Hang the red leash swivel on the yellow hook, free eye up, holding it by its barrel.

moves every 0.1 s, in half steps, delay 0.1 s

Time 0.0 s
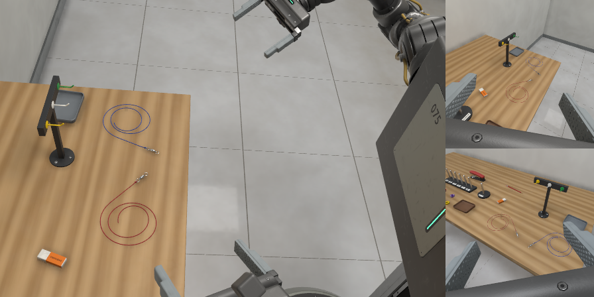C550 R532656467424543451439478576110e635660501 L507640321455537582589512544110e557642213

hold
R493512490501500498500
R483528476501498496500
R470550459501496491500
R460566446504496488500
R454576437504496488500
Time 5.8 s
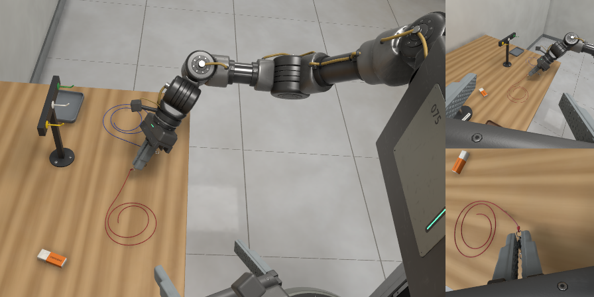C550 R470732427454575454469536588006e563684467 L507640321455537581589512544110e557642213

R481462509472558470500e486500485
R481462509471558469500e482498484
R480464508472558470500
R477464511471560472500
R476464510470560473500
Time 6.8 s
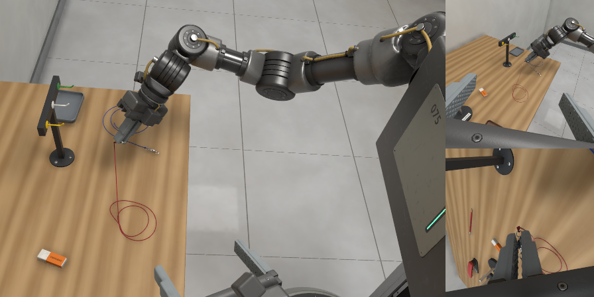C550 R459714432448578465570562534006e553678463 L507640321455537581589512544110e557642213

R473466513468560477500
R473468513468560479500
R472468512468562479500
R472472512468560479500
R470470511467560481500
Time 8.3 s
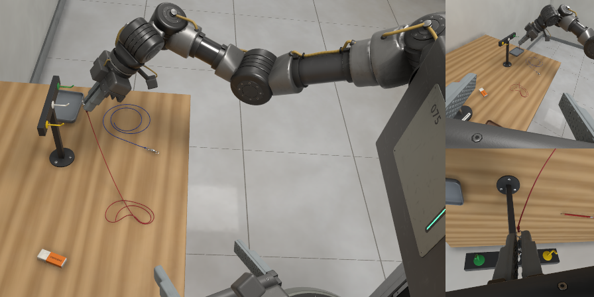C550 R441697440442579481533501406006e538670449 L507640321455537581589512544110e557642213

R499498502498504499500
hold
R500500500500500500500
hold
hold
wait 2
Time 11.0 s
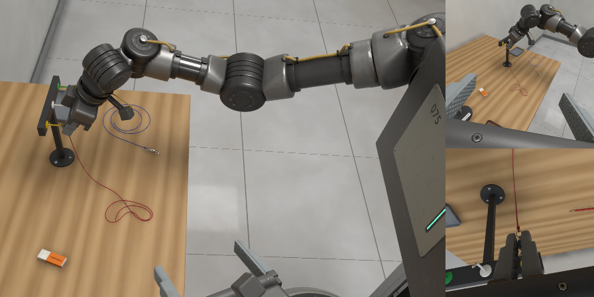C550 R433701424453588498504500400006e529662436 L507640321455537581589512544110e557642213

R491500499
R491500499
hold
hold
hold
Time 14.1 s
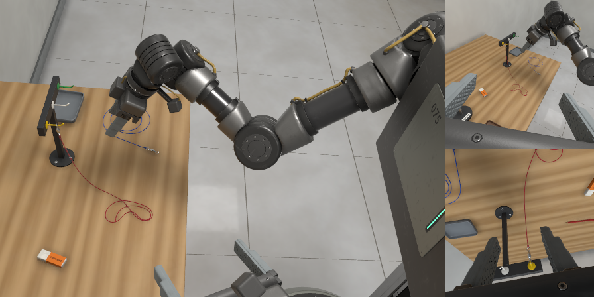C550 R458692424453588498504500400054e539678408 L507640321455537581589512544110e557642213

hold
hold
hold
hold
hold
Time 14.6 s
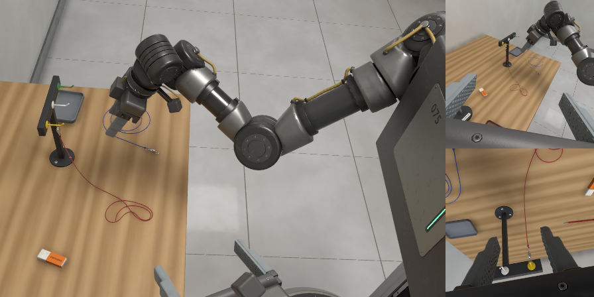C550 R458692424453588498504500400054e539678408 L507640321455537582589512544110e557642213

hold
hold
hold
hold
hold
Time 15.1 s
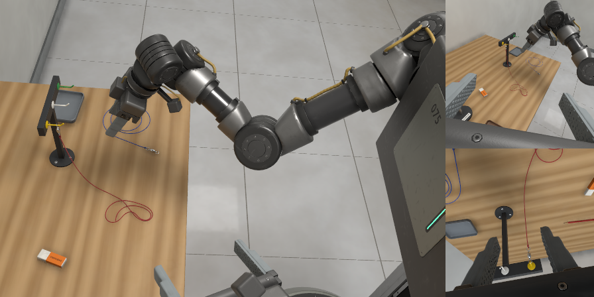C550 R458692424453588498504500400054e539678408 L507640321455537582589512544110e557642213

done
